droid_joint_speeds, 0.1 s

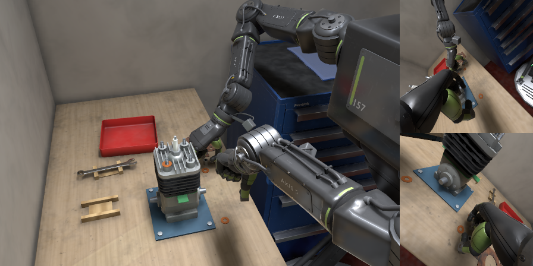R joints 63 83 -104 132 16 -48 79, 349 -308 22, 0 0 -100, 100 4 0, 18, tips 17 24 106, 17 70 108, 6 44 74, -10 40 66, -22 39 60. L joints 88 21 -98 106 95 -46 -24, 364 -77 135, 9 -2 -100, 24 97 0, 18, tips 17 -24 106, 17 -69 107, 6 -44 74, -10 -40 66, -22 -39 59. Torso joints 432. Base. Camera 666 440 706, -31 -76 -57, -93 38 0

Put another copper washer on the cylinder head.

[0.00, 0.00, 0.00, 0.00, -0.01, -0.01, 0.01, 0.81, 0.000, 0.000, 0.000, 0.000, 0.000, 0.000, 0.000, 0.000, 0.000, 0.000, 0.000, 0.000, 0.000, 0.000, 0.000, -0.36, -0.29, -0.19, -0.51, 0.13, 0.15, -0.78, 0.81, 0.000, 0.000, 0.000, 0.000, 0.000, 0.000, 0.000, 0.000, 0.000, 0.000, 0.000, 0.000, 0.000, 0.000, 0.000, 0.002, 0.000, 0.000, 0.00]
